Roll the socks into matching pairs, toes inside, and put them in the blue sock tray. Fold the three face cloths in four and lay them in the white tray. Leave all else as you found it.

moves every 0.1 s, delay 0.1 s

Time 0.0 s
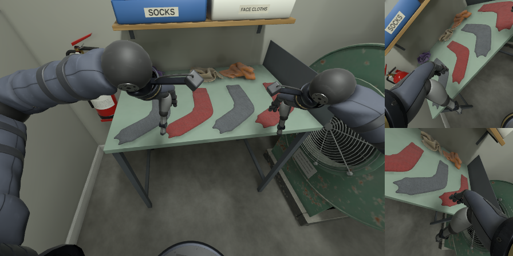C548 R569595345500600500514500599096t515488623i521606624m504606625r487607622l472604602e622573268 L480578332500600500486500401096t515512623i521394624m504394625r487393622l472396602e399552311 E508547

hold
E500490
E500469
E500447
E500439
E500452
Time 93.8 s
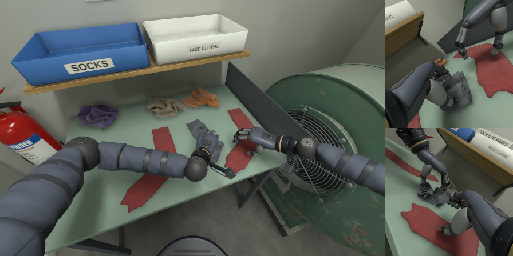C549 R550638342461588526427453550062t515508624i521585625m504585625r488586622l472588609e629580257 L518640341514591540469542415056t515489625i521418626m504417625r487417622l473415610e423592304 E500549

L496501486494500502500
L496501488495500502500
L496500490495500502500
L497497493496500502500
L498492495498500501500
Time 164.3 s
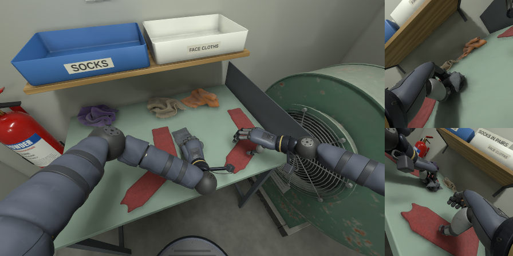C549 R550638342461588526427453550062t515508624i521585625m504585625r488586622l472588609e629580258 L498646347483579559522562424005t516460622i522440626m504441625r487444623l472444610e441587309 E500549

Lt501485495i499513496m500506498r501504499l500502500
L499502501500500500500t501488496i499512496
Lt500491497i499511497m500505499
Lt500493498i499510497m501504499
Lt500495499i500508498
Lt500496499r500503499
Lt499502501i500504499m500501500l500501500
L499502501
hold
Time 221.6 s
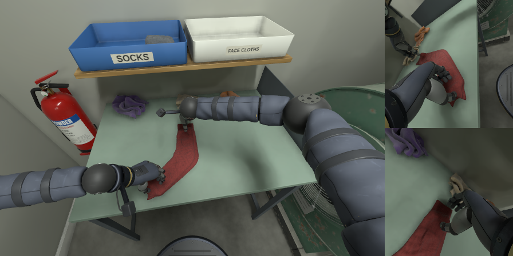C549 R490634370499600505483495598053t515513624i521581625m504582625r488578622l473582609e568565314 L463643302500600500425500433036t515478624i521428625m504427625r488427622l472426609e369576264 E500549

R526492471508487502500t500498500 L499496498
R531494464509487503500l500502500 L499497498
R532496460509486503500e555499478 L498498498
R531498459508486503500e550500475 L498498498
R527500461508487503500 L498499498
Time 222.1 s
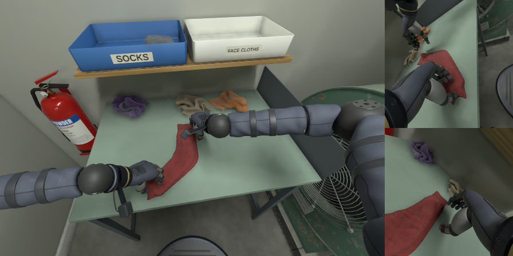C549 R506631351490597521458477588056t515511624i521582625m504582625r488583622l473585609e595564305 L461641301500600500425500433037t515479624i521428625m504427625r488427622l472426609e368575263 E500549

R524503462508487504500 L498499498501500499500
R521506462508488505500 L498499498
R520508461508488506500 L497499498501500499500
R519510459508488506500e535514459 L498499498502500498500
R518512460508488506500 L499500498
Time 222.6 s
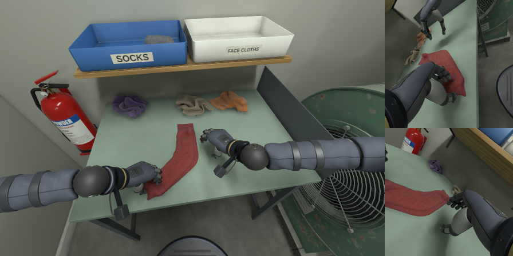C549 R516634332476592531445461574056t515511624i521582625m504582625r488583622l473585609e616572285 L460641301503600502425504434037t515479624i521428625m504427625r488427622l472426609e366574260 E500549

R514511468506491505500 L498500498501500499500
R510509478504494503500 L499500499501500499500
R504505489502496501500 L499500500
R501502497
hold
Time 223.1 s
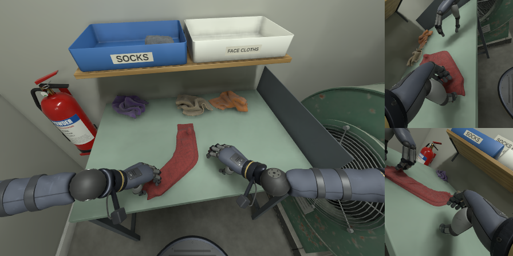C549 R520637322468588534439453564056t515511624i521582625m504582625r488583622l473585609e623576273 L460641300504600504425505434037t515479624i521428625m504427625r488427622l472426609e366573259 E500549

R500500500
hold
L501502500
L501504502499500500500
L501506503499499501500
L501507503499499501500
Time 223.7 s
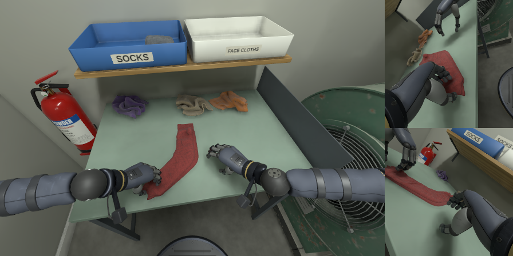C549 R520637322468589534439454565056t515511624i521582625m504582625r488583622l473585609e623576273 L460642301504600503426505433037t515479624i521428625m504427625r488427622l472426609e366575260 E500549

L501508503499499501500
L502508503499500501500
L502507503499500502500
L501507503498499502500
L501506502
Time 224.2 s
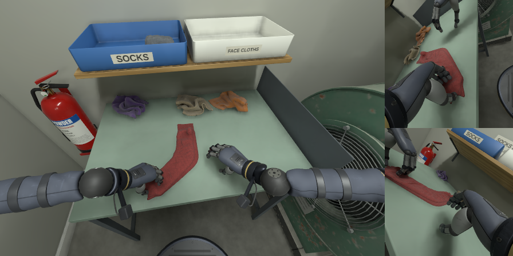C549 R520637322468589534439454565056t515511624i521582625m504582625r488583622l473585609e623576273 L461647303501600501426501432037t515479624i521428625m504427625r488427622l472426609e368577263 E500549

L501504501
R500500500
hold
Lm500499501
Li500498501
Lt500495500i500503501m500503501r500504500l500505500
L500502501i500504500m500504500r500505500
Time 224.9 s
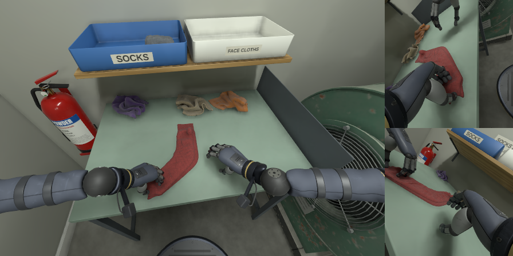C549 R520637322468589534439453565056t515511624i521582625m504582625r488583622l473585609e623576273 L461647303501600500427501432036t515479624i521429625m504428625r488427622l472426609e369578263 E500549

L501502502t500495500i500506500m500505500r500505500l500505500
L502502502t500495500i500507500m500505500r500505500l500505500
L502502502t500495500m500505500r500505500l500505500
L502502502t500495500i500506500m500505500r500505500l501505500
L501502502t500495500i500507500m500505500r500505500l501505500
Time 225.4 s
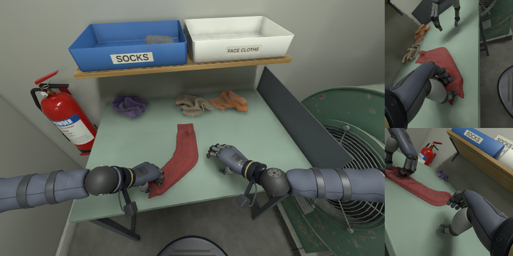C549 R520637322468589534439453565056t515511624i521582625m504582625r488583622l473585609e623576273 L463647304501600501427501432020t515471625i521437626m504436625r488435622l472434609e369579265 E500549

L501502502t500495500i500506500m500505500r500505500l500505500
L501502502t500495500i500507500m500505501r500505500l500505500
L502503502t500495499i500507499m500505500r500505500l500505500
L502503502t500495500i500507499m500505500r500505500l500505500
L501502502t500495500i500507499m500505500r500505500l500505500
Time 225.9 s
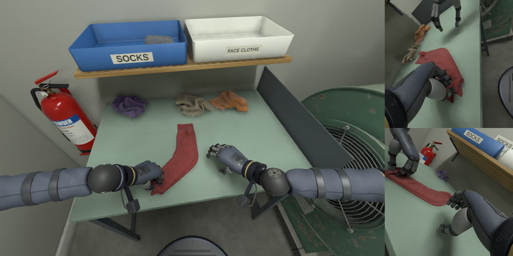C549 R520637322468589534439453565056t515511624i521582625m504582625r488583622l473585609e623576273 L464647305501600501427501432006t515465624i521446626m504444625r488443622l472442609e370580266 E500549

L501502501t500495500i500506499m500505500r500505500l500505500
Lt500492499i500506498m500505500r500505500l500505500
Lt500496499m500506500r500505500l500505500
Li500502500m500506500r500505500
L499503500t502481494i499509497m500504498
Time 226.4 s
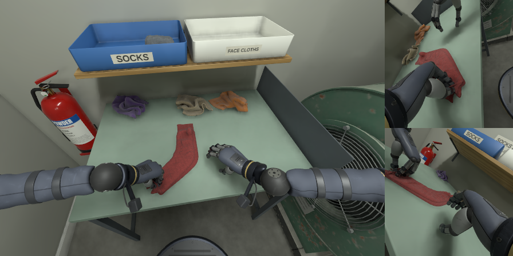C549 R520637322468589534439453565056t515511624i521582625m504582625r488583622l473585609e623576273 L464647306501600501427501432001t514466626i521450625m504450626r487451622l472450609e371580267 E500549

L499503500t504466486i498516493m501506495
Lt506456477i497522489m501509493
hold
hold
L501498501498500503500e503496509
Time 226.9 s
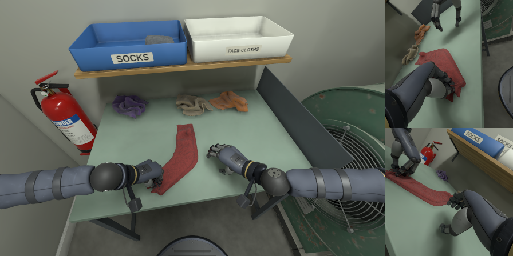C549 R520637322468589534439453565056t515511624i521582625m504582625r488583622l473585609e623576273 L464647306501600500427501432000t515463625i522449626m503451624r487453622l472451609e371580267 E500549

L502493503495500505500
L505489505493500508500t505459478
L507487506491500510500
L508488507490500511500
L508491507489500512500
